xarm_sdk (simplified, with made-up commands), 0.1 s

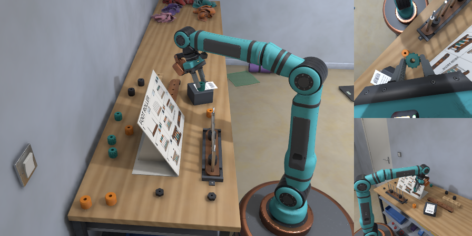R 575 -98 1056, -39 9 -91, 23 97 0, 38. Base. Camera 164 1198 1824, 31 -75 -58, -92 -38 0
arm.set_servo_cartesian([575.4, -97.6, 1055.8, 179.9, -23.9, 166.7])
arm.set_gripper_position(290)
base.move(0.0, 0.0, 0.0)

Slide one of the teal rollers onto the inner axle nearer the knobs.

arm.set_servo_cartesian([529.5, -50.3, 1066.8, 180.0, -23.9, 174.4])
arm.set_gripper_position(213)
